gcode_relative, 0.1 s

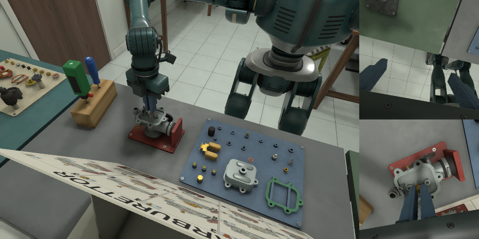R 462 -365 120, 0 0 -100, 19 98 0, 7. L 331 366 307, 0 0 -100, 0 -100 0, 110. Base. Camera 861 -113 563, -63 -25 -73, -37 93 0

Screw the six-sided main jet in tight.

T1 G91 G1 X0.0 Y0.3 Z0.0 A0.0 B-0.1 C-5.5 S0.0
